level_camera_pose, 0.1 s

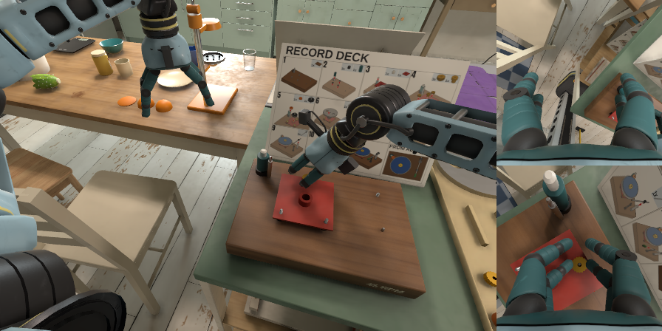R 124 402 371, -30 91 30, 70 0 72, 17, tips 19 -17 131, 19 16 131, -19 17 131, -19 -17 131. L -151 277 459, -1 100 0, 95 1 32, 112, tips 19 66 131, 19 -66 131, -19 -66 131, -19 66 131. Base. Camera 492, 0 72 70, 100 0 0
R531601343470591530570500572017t500500500i500500500m500500500r500500500 L462569365499600500595501532112t500500500i500500500m500500500r500500500 B500500500

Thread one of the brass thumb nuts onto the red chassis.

R531601343478594526577501564017m500487496r500512496
